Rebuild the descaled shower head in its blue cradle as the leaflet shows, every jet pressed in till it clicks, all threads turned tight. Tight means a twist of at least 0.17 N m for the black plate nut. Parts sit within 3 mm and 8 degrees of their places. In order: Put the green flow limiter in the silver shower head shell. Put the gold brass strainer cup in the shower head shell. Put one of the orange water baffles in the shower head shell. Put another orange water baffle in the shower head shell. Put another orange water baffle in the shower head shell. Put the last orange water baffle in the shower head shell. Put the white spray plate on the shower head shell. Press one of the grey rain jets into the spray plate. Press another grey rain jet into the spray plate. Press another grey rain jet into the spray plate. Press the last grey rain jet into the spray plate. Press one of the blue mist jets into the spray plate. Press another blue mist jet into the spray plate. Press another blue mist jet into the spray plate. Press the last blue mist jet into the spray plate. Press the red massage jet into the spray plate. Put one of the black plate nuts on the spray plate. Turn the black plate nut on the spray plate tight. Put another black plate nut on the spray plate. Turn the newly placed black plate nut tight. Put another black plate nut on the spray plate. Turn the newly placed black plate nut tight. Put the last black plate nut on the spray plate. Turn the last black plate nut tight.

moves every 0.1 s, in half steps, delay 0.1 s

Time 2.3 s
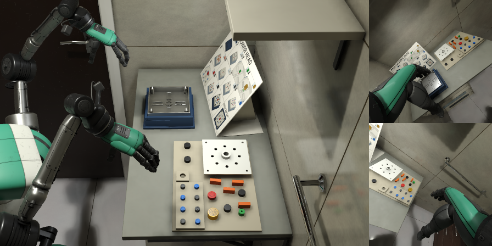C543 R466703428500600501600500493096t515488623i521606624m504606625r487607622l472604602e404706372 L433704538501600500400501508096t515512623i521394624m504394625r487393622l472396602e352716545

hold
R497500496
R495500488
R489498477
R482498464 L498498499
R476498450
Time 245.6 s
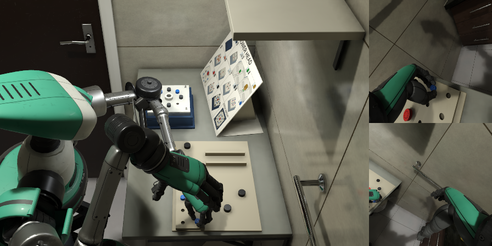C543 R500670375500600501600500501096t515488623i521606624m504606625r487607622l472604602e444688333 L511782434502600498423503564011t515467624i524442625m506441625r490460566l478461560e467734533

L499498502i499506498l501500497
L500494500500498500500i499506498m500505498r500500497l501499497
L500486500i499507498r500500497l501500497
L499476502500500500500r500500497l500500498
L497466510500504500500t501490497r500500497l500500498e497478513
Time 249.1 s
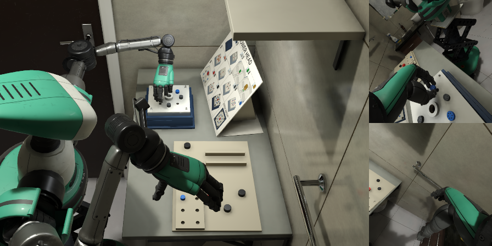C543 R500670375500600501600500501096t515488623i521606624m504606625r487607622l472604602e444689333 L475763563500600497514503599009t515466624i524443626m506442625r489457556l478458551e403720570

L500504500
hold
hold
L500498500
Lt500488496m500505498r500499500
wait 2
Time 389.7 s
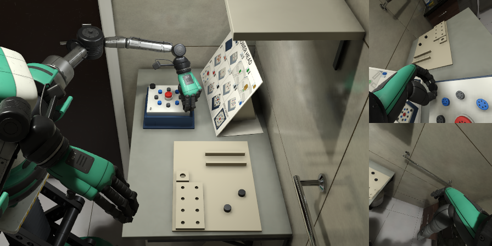C543 R462654361500600500598500482096t515488623i521606624m504606625r487607622l472604602e397673333 L502768555501600500474500597016t516469624i524437625m506439625r490457556l478458551e422703565

L498496499501610503500
L498498499501610503500e604508407
L497496501501608503500
L497496501502608501500
L497496501501594503500t499489497i498508498m500507497
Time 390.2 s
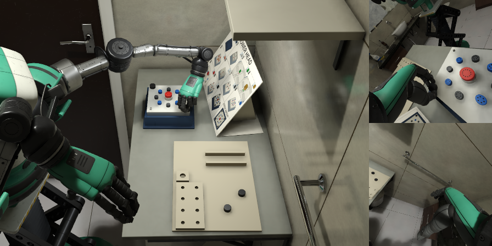C543 R462655361500600500598500482096t515488623i521606624m504606625r487607622l472604602e397673333 L502768555501600499567500574016t515469624i524437625m506439625r490457556l478458551e446706543

L497496501503572504500
L497496501503544502500
hold
Lt499490497i499506498m500505498
Lt500489497i499507498
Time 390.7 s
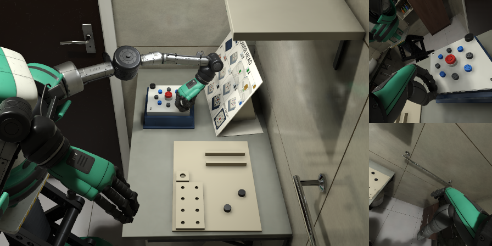C543 R462654361500600500598500482096t515488623i521606624m504606625r487607622l472604602e397673333 L502767554500600499593500538016t515470624i524437625m506439625r490457556l478458551e449706539

hold
Lt500495499i500503499m500502499
L499498502500498500500t500501500i500499500m500499500
L499496502500482500500t500501500
L497494501500462500500t500502500i499498500m500499500
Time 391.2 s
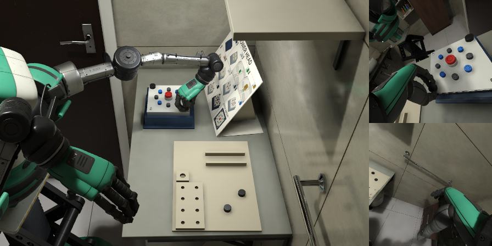C543 R462654361500600501598500482096t515488623i521606624m504606625r487607622l472604602e397673333 L502767554500600500591500542020t514471624i524436626m506437625r490457556l478458551e449706539

L497496501501434498500t500502500i499498500m500498500e483494531
L499498502501410498500t500503500i500496500m500497500
L499500502500394500500t501505500i500495500m500493500r500502504l501502504
L499500502500390500500t501504500r500501504l500501503
L500498500501390498500r500502507l501502505e399482591
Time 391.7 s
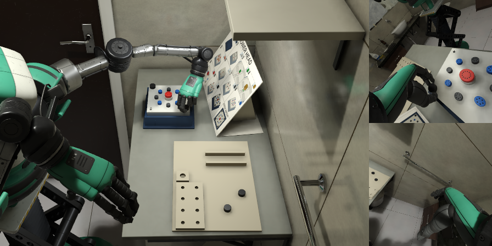C543 R462654361500600501598500482096t515488623i521606624m504606625r487607622l472604602e397673333 L502767555499600501532500595031t515477625i523431626m506431625r490458559l478460553e437704554

L500498500499392497500r500501504l500501503
L499500497499392497500r500500503
L499500497499390497500r500500502l500500502
L499500497500394496500r500501503
L498500499502398497500r500501503l501500502
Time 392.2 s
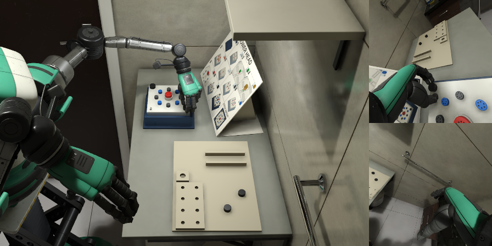C543 R462654361500600501598500482096t515488623i521606624m504606625r487607622l472604602e397673333 L502767555499600501438499579033t515477624i523430626m506429626r490459564l478461557e408706571

L501498498501402498500l501500502
L501498498501408498500
L501498498501412498500e464512503
L501500498501414498500
L501498498501414498500
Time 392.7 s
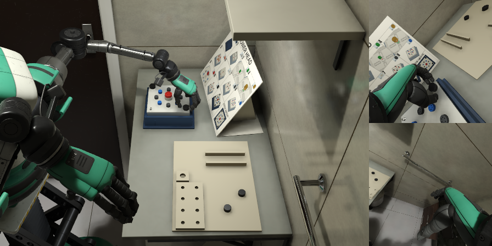C543 R462655361500600501598500482096t515488623i521606624m504606625r487607622l472604602e397673333 L502767555499600500400499507033t515477624i523430626m506429626r490460566l479461559e396709573

L501498498501408498500
L503500499501402498500
L503500499501396498500
L502500501503392499500
L502500501502392501500e595480473
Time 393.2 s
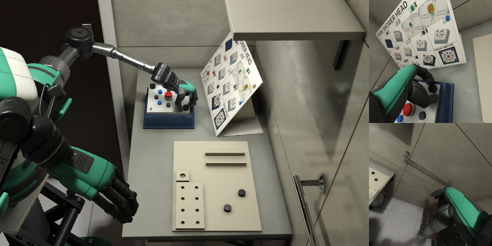C543 R462654361500600500598500482096t515488623i521606624m504606625r487607622l472604602e397673333 L502767555501600499433500426033t515477624i523430626m506429626r490460566l479461559e407706571

L500500500502392501500
L499498502502390501500
L496502500503390504500e593484448
L498500499501390503500
L501498498501390503500
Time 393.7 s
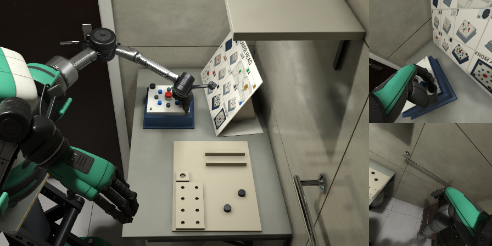C543 R462655361500600501598500482096t515488623i521606624m504606625r487607622l472604602e397673333 L502767555501600500526500403033t515477624i523430626m506429626r490460566l479461559e430702560

L499500497501390503500
L497498498502392501500e555506446
L497498498500402500500
L498498499500424500500
L500500500500450500500e520506477
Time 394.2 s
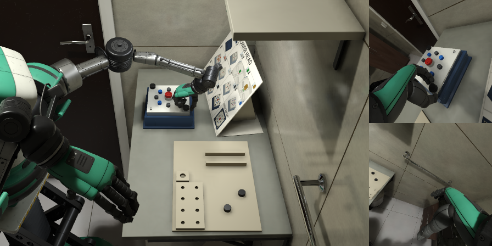C543 R462654361500600500598500482096t515488623i521606624m504606625r487607622l472604602e397673333 L502767554500600500592500461033t515477624i523430626m506429626r490460566l479461559e444705547

L502498501500476500500
hold
hold
hold
L497500501
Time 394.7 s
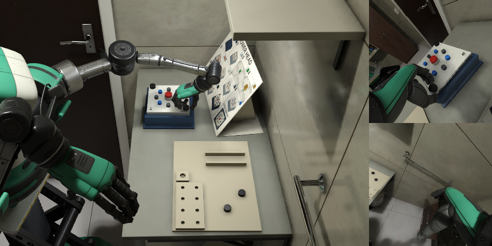C543 R462654361500600501598500482096t515488623i521606624m504606625r487607622l472604602e397673333 L502767554500600500596500471033t515477624i523430626m506429626r490460566l479461559e445705545

Lt500497500i500503500m500503500
L500500500500502500500t500495500i500506500m500506500
Lt500495500
L500500500500502500500t500495500i500506500m500506500
L500500500500504500500t500495500i500506500m500506500
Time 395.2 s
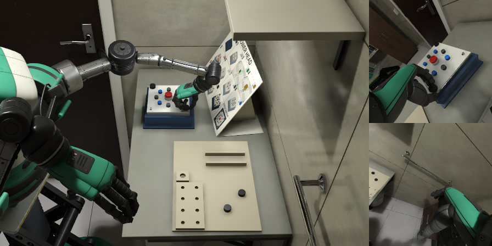C543 R462654361500600501598500482096t515488623i521606624m504606625r487607622l472604602e397673333 L502767555500600500595500470021t515472625i523436626m506436626r490460566l479461559e445705546

Lt500498500i500504500m500506500
L500500500500502500500i500502499m500501499
L500500500500502500500t500493498i499504498m500503498r500500499
L500500500500506500500t501487496i499507497m500505497r500500497l500500497
L500500500500522500500t501484495i499508497m500507497
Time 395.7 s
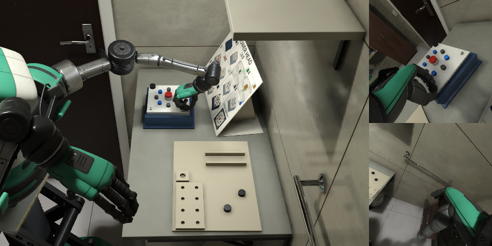C543 R462654361500600501598500482096t515488623i521606624m504606625r487607622l472604602e397673333 L502767555499600500594501466018t515471624i524438625m506439625r490460565l479461559e444705546

L500500500500544500500i499508498r500500497l501500497
L500498500498572499500t501486496r500500497l501499498e471480532
L499498502498594499500i498509498r500500497l501499498
L501500503500604500500r500500497l500500498
L502500501500606500500r500500497l500500498
